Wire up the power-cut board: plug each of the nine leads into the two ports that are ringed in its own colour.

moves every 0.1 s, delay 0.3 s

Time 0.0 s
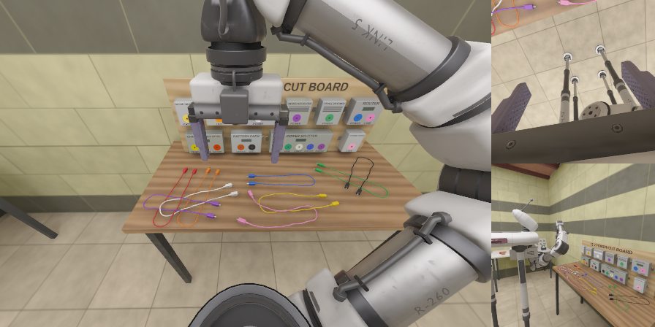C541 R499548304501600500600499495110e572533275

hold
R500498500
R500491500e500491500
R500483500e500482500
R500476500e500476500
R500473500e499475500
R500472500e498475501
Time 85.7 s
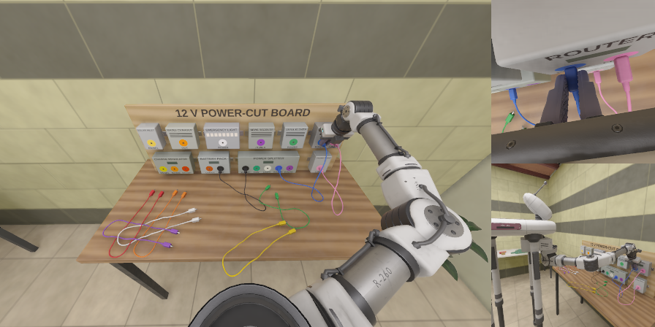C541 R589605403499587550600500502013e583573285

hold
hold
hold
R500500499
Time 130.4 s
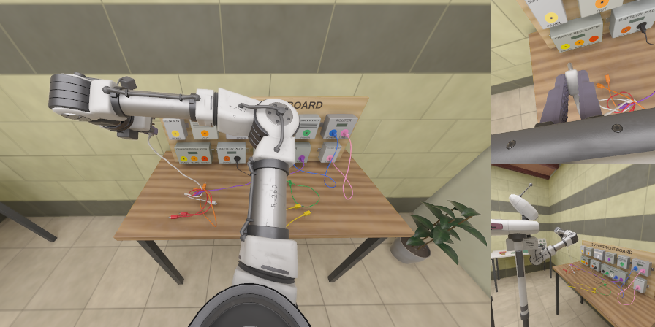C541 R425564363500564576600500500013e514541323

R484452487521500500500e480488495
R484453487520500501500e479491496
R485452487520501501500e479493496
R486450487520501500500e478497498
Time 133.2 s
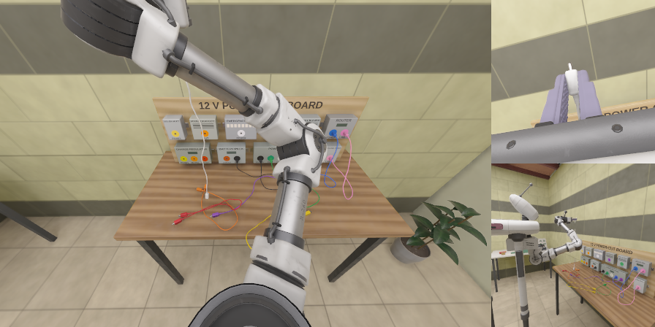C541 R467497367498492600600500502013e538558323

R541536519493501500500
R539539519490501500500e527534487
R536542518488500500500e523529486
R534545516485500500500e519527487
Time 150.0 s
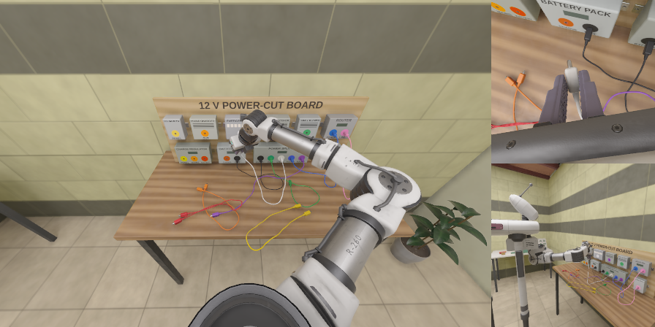C541 R494610395478584549591500541015e569566303

R502494523501519501500e480490516
R502495527501515500500e479494517
R500497527501510500500e479497517
R501498522500505500500
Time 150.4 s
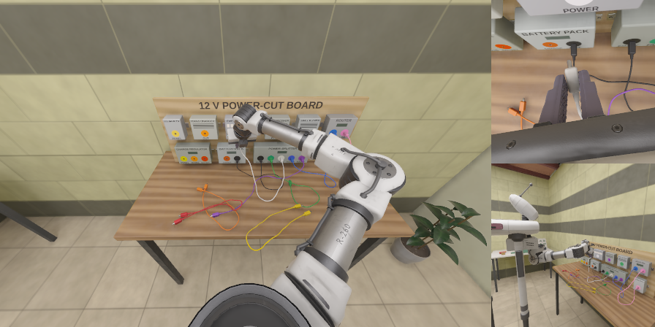C541 R495607404492584554599500515015e562561308

R500499514
R500500507
R500500502
hold
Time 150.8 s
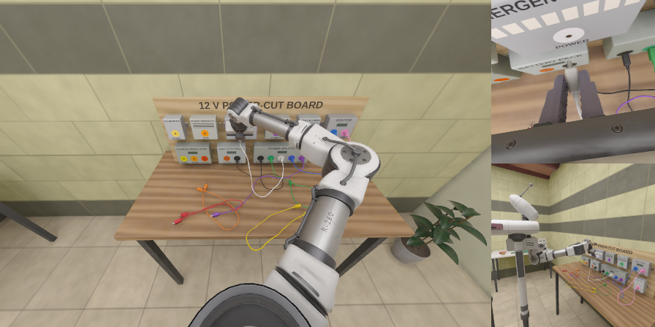C541 R495606414499583555600500501015e555561314

hold
hold
hold
R501501503
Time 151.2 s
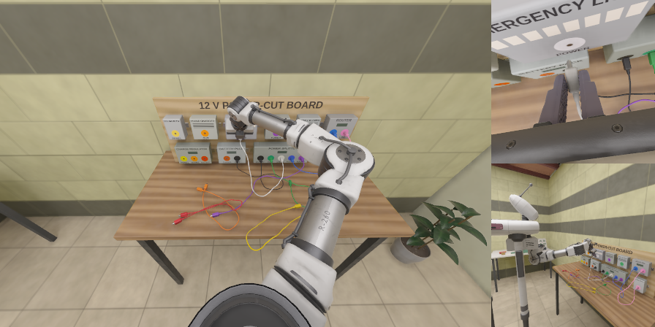C541 R495606415499583555600500502015e555561314

R502501506
R502501508
R502501508
R501500508
R500500508
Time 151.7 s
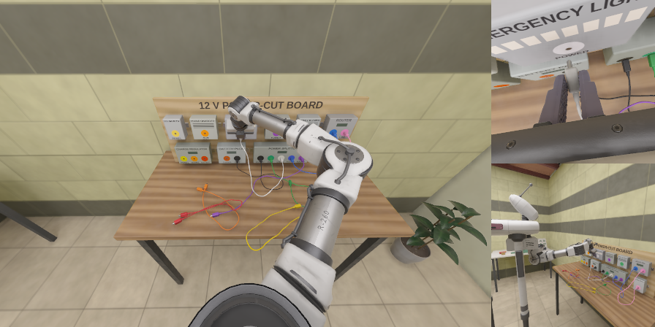C541 R496606417499583555600500502015e554562315

R500500508
R501500508
R500500510500500500500
R500501510
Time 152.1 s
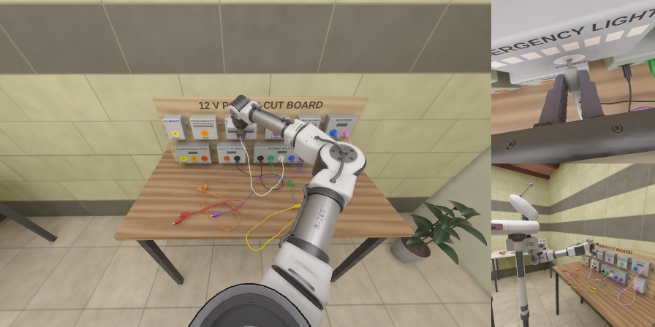C541 R496606420499584555600500502015e552563317

R500502510
R500502509
hold
hold
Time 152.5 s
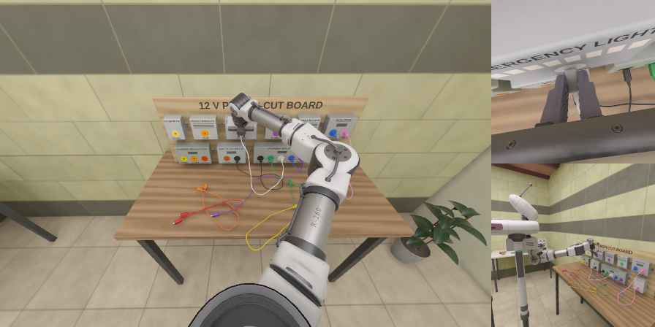C541 R496606422499584554600500502013e550563318

R500501505
R500501501503500500514e504496497
hold
R500500501
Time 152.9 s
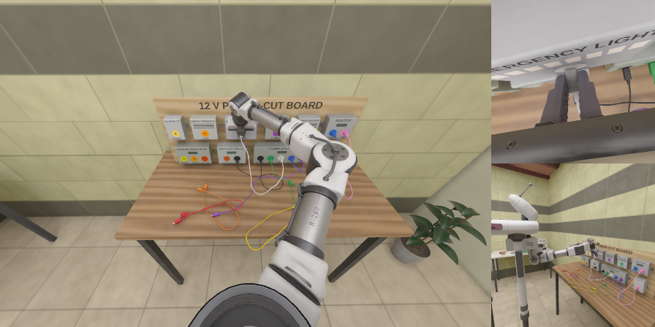C541 R496606422499585553600500501013e550563319

hold
hold
hold
R500499498
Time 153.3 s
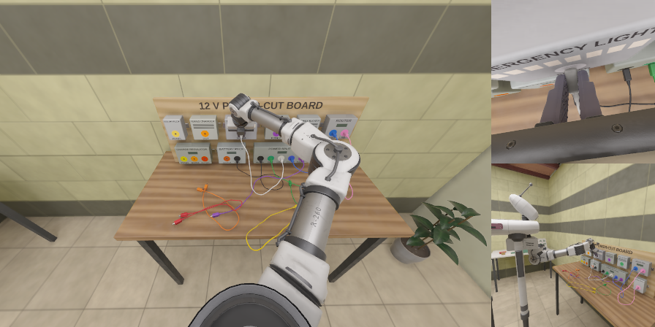C541 R496606422499584555600500501027e551562318

R500494493
R501488486
R506483475
R514484467e525487477
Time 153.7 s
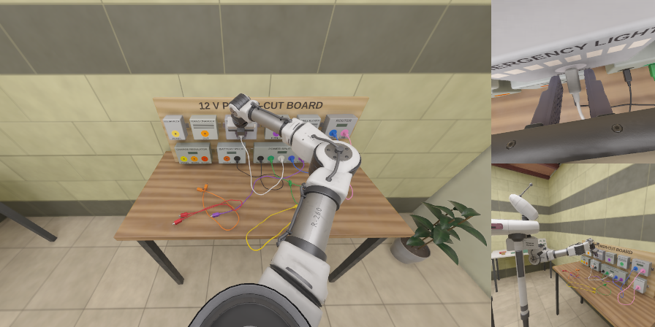C541 R496605421499583555600500501027e551562317

R527496466498502500500e529492473
R538512470496503500500e530499472
R544525477496504500500
R544530482496504500500
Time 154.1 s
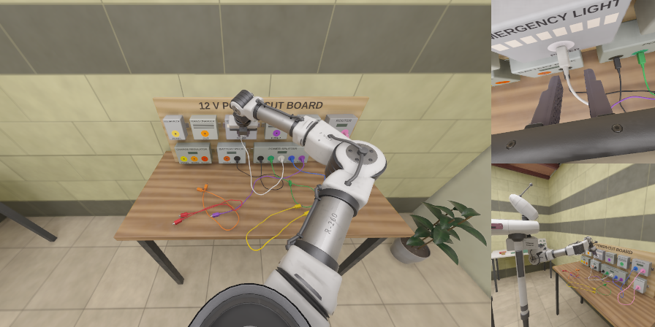C541 R502600409500584555600500500027e561558309

R543533485497503500500
R542534487498502500500e523516476
R542535488e521516476
R541535488e520517475
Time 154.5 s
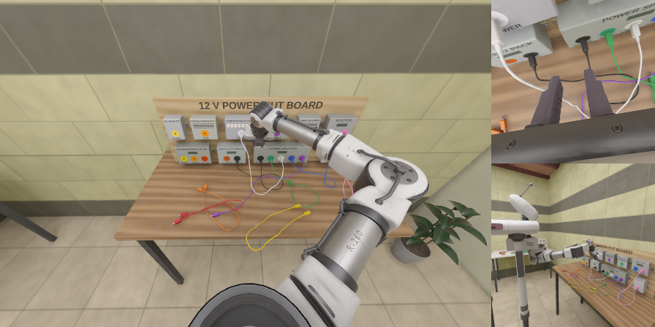C541 R520612400502586550600500495027e572563298

R541535488e518520476
R541536488e517521475
R541535488e515519475
R540533487e513518476
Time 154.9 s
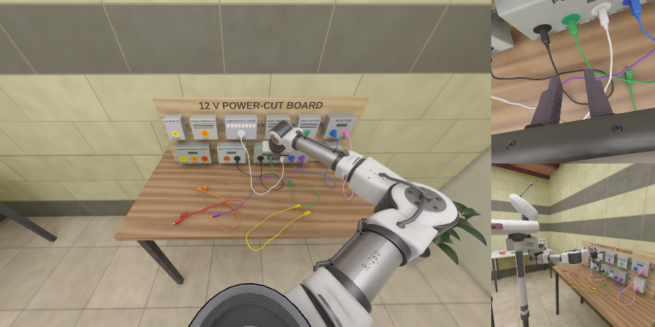C541 R537626395503587550600500495027e580570288

R535528488e510516480
R528522491e507513485
R518515494e505508488
R511509496e503503492
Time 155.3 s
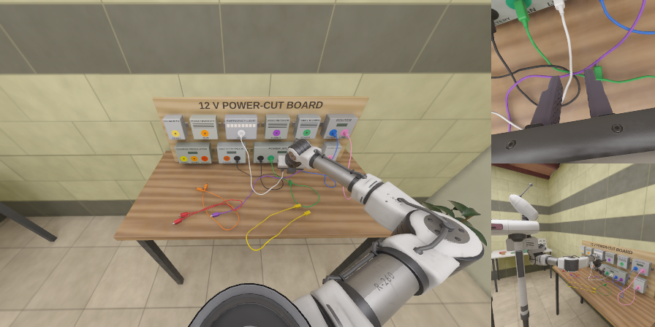C541 R553640390502587550600500495027e586578278

R506504498e501501497
hold
hold
hold
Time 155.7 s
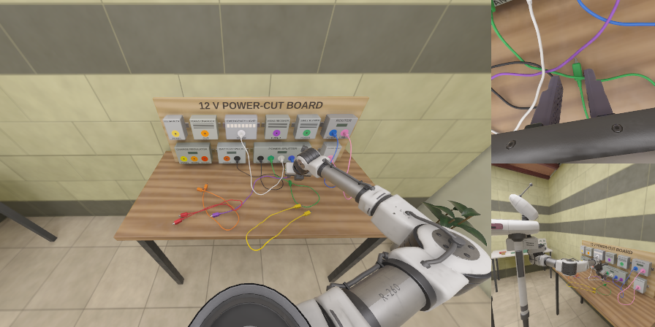C541 R558644388502587550600500495027e587580275

R499506497500501499496
R499512494
R499517492500501500500
R499519492500502500500
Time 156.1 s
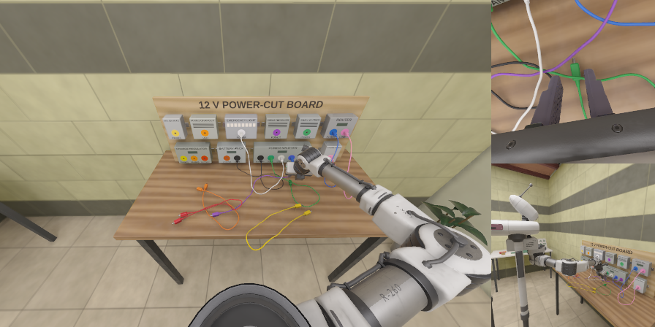C541 R558644388503587550600500494027e587580275

R499522494
R500523496
R501521502e498509504
R501517507
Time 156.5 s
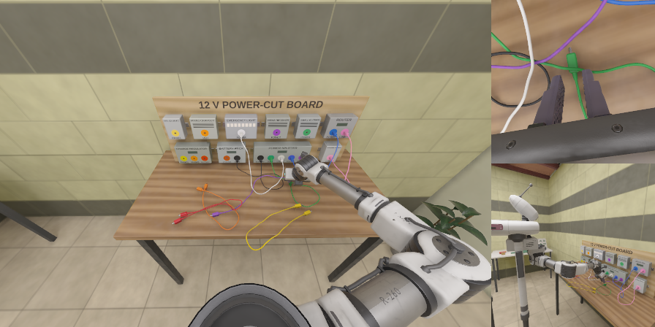C541 R558652385504587550600499492023e588584273

R501510512
R501504514
R501500513
R500499508
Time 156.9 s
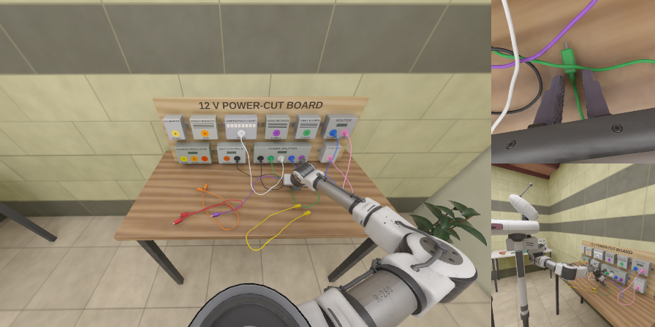C541 R558660387504587549600500492023e587589276

R500499504
hold
hold
R500501500500500500477
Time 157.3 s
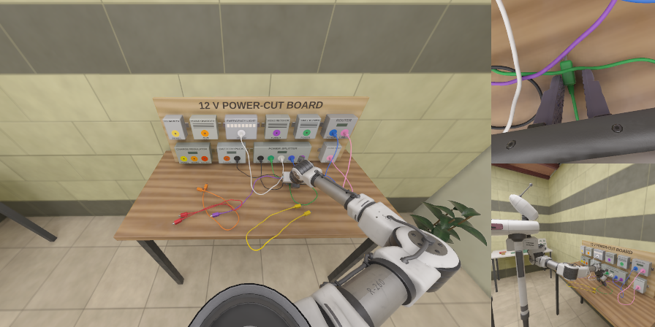C541 R559659391504587549600499492023e585589279

hold
R500500500
hold
hold
hold
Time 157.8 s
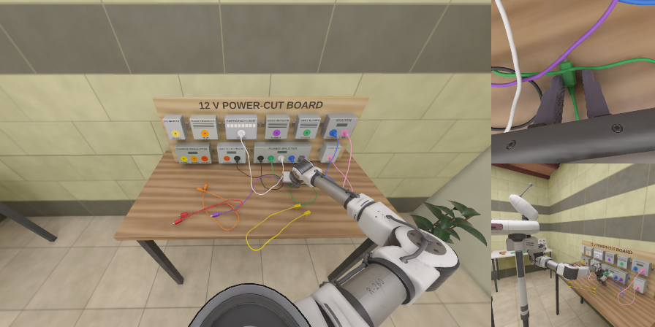C541 R559660391504587549600499492014e585589279

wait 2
R500499495
R499497490499500501500
R499496484494500501500
R498495479489500501500e501484500
R497495477484500501500e498482507
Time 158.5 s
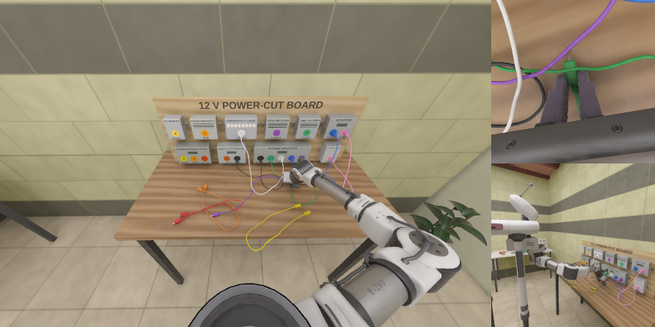C541 R558659389504587549600500492013e586589277

R498493477482500502500e497482509
R500487479486500502500
R502479482492500501500
R506466488
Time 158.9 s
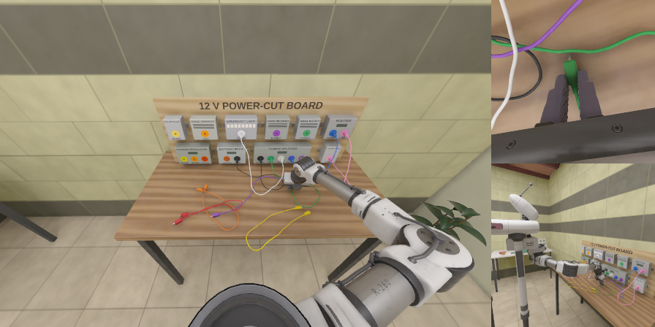C541 R558657380503595531600500492013e586583279

R509457495500499500500e502478492
R511453502501498500500e501476492
R512453508503498500500e500480494
R513456516506498500500e499485497
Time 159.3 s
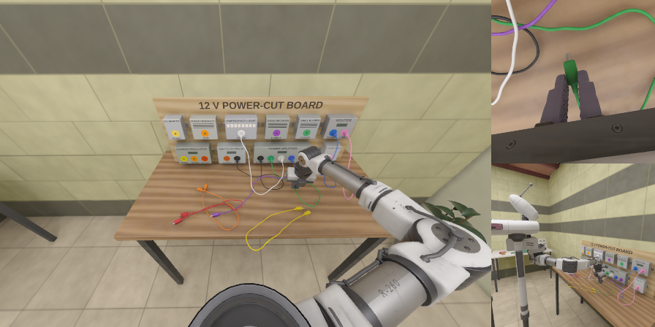C541 R560644375502597525600500493013e587575276

R515460523509497499500e498490502
R516464531511497499500e497495506
R516468536512497499500e496498510
R517471539512497500500e495501512
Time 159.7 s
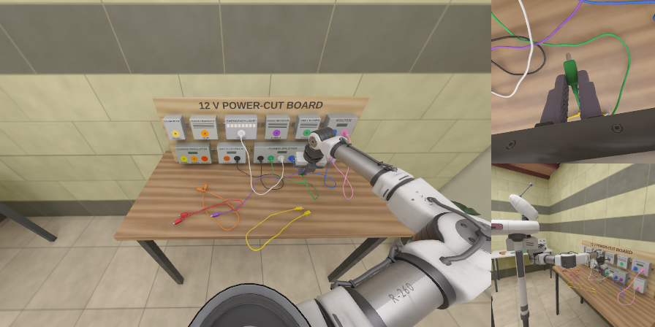C541 R565626381501595532600500496013e586568275

R517472539512498500500e494502515
R516474540510499500500e491502520
R513476540508499499500e487499527
R508484536e485500527
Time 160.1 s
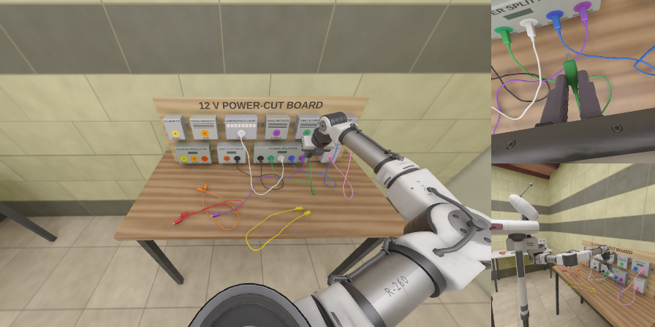C541 R572613397499588547600500500013e584568280

R504492530502500500500e485501526
R502498522
R501500514
R500500506
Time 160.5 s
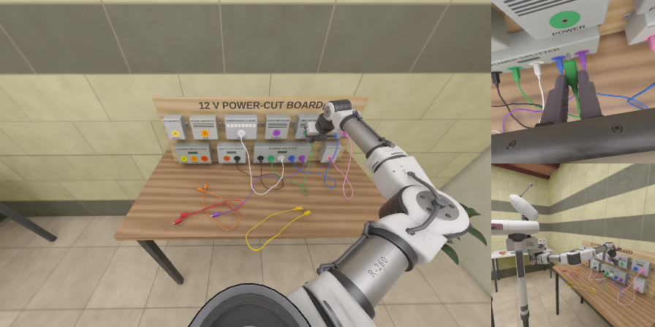C541 R576606412499585553600500501013e578569291

hold
hold
hold
hold
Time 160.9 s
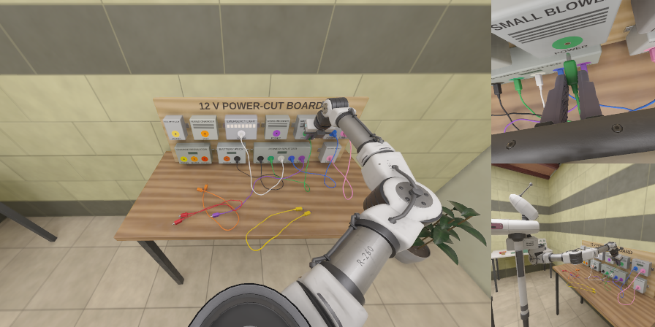C541 R576606415499585553600500501013e576569295

hold
hold
hold
hold
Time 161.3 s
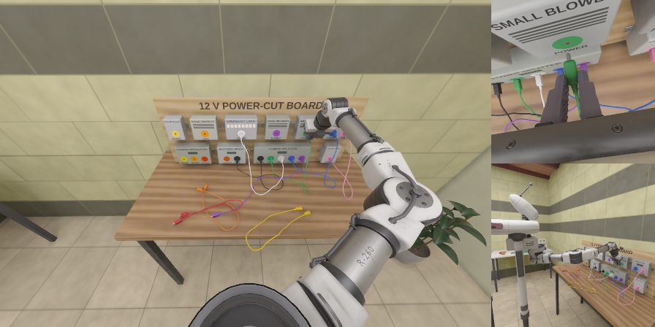C541 R576606415499585553600500501013e576569294

hold
hold
hold
hold
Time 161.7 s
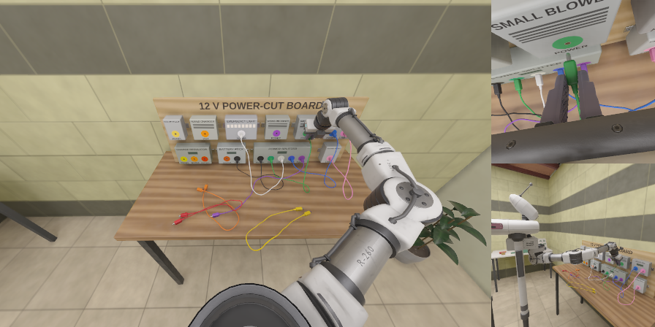C541 R576606415499585553600500501013e576569294

hold
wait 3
R501501506
R502503511500499500500
R501503512
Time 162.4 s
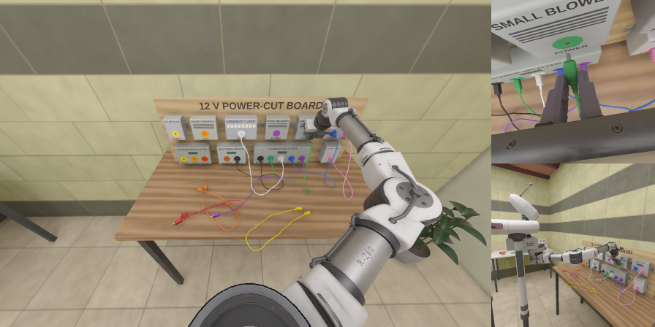C541 R576606415499585553600500501013e576569294

R501501509
R500500510
R500500513
R500501516
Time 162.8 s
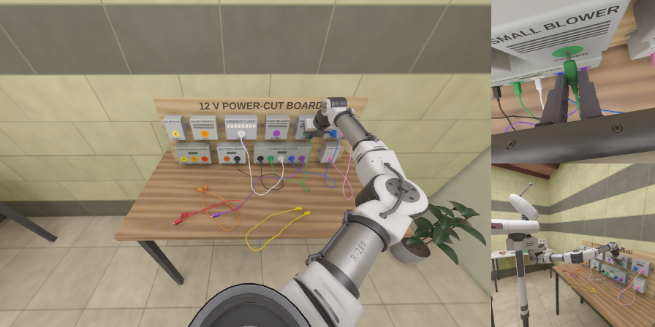C541 R577607419498585552600501502013e573570299

R500501519
R500501521
R500502523
hold
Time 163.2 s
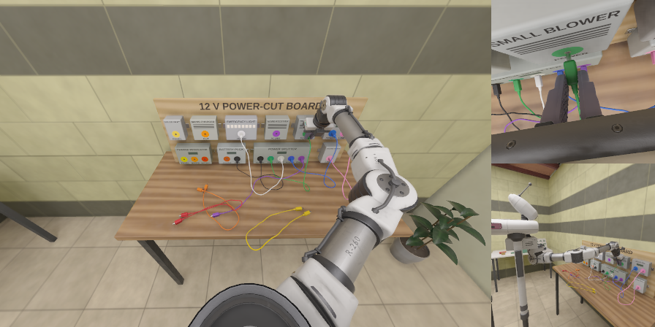C541 R577607420498587549600501503013e571570303

hold
hold
hold
hold
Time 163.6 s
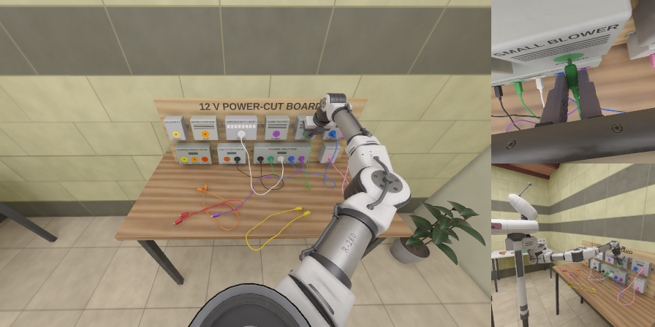C541 R577605421498587549600501503013e570570304

hold
hold
R500503509
R500500500e512497486
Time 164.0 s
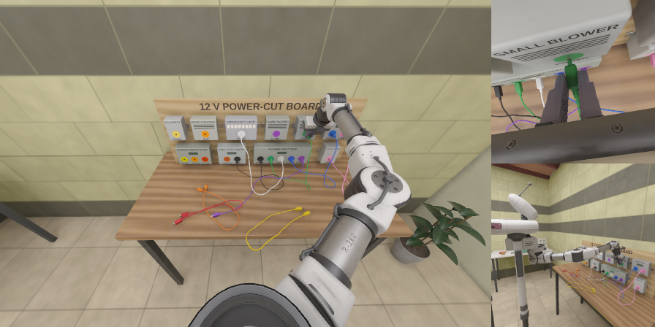C541 R577605421498587549600501503013e570570304

R500499497
R500499496
R500499496505500500500
R501501498508500500500
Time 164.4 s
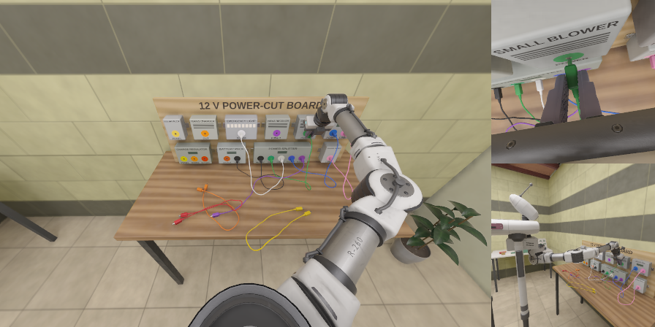C541 R577605419499585553600500502013e573568298

R501501499510500500500
R499501500510500500500
hold
R500500501
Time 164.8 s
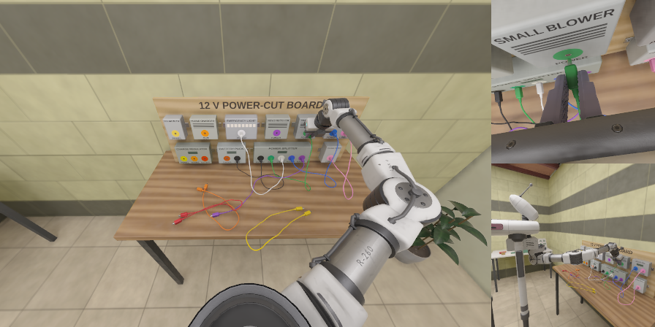C541 R577605418499579561600500502013e577570293

R501500503
R500500505
R500500506
R499500507
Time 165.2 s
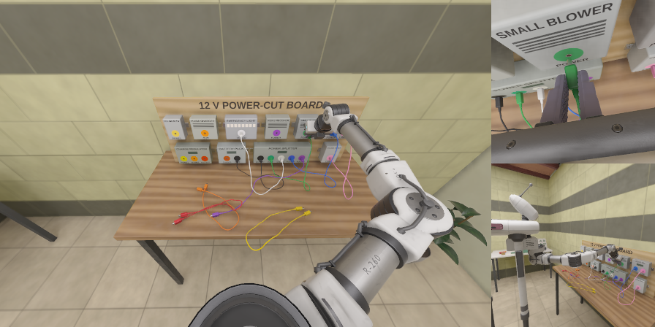C541 R577605419499576565600500502013e579572291

R500500509
R500500510501500500500
R500500509
R500500508
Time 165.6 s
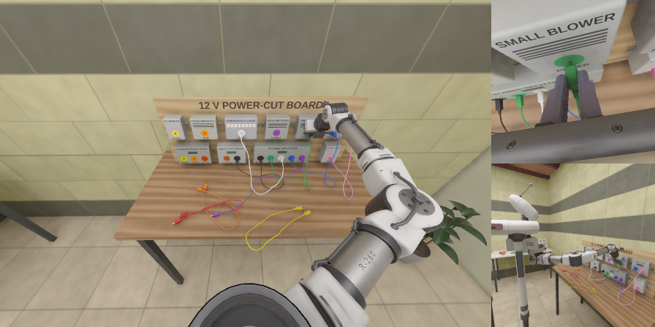C541 R577605421499576564600500502013e577572294

hold
hold
R500500504
R500500501503500499514
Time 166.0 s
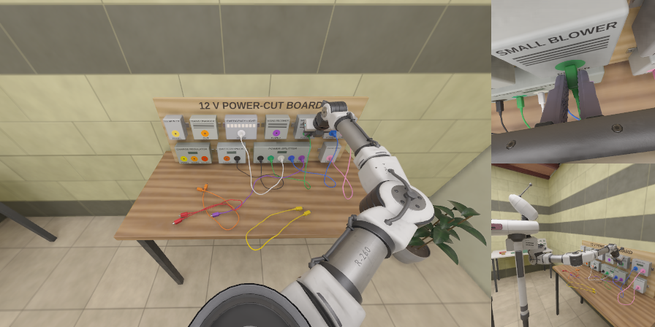C541 R577605422498577563600500502013e576572296

R500500500
R500500501502500500500
hold
hold
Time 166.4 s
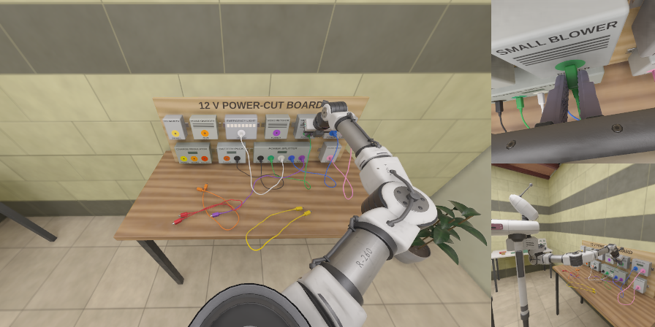C541 R577605422499576565600500502014e577572294

hold
R500499498
R500494493e504493493
R499488486
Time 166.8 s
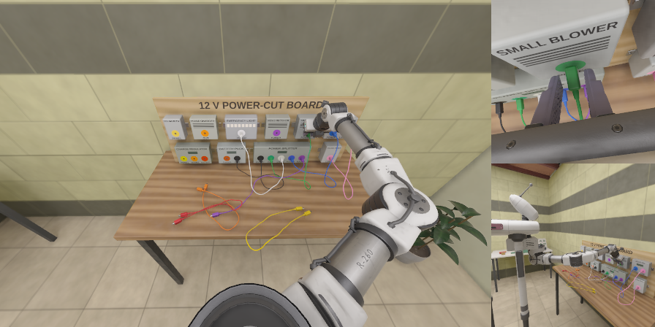C541 R577605422499576565600500502027e577573294

R494482475500499500500
R485481467500497500500
R473488463499492500500e515491469
R462498465499487500500
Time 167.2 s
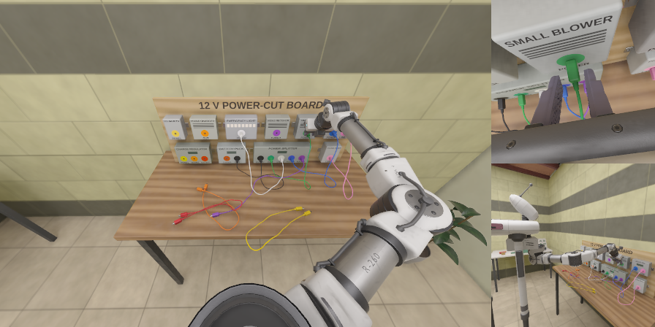C541 R576601416499576565600500502027e580570288

R458505470498484500500
R459509474498482500500
R460511477498480500500e505511491
R461511479498480499500e503510495
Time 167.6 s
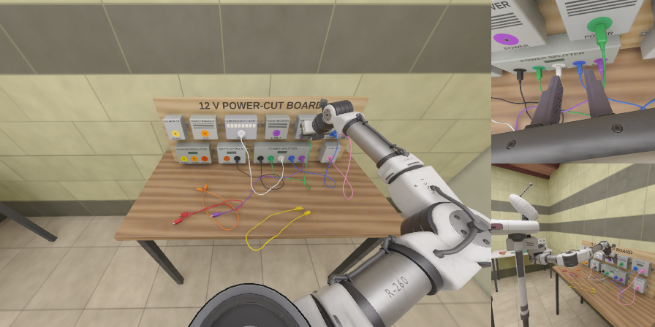C541 R562599402489576564598499517027e585569277

R461512481498480499500e502512498
R461513481498480500500e501512500
R461513482498480500500
R462513482498481499500
